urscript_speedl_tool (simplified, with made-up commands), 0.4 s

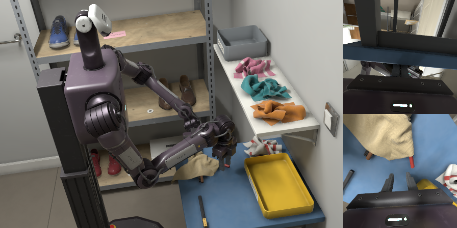R 120 1150 1256, 1 100 0, 64 0 77, 33. L 14 1189 1406, 10 0 -100, 100 1 10, 2. Base. Camera 1207, -5 57 82, 100 9 0

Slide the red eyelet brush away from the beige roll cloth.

right: speedl(in_tool([0.035, 0.071, 0.005, 0.00, 0.02, -0.47]), a=5)
right: rq_move(177)
left: speedl(in_tool([0.000, 0.000, 0.000, 0.00, 0.00, 0.00]), a=5)
left: rq_move(247)
set_base([0.000, 0.000, 0.000])
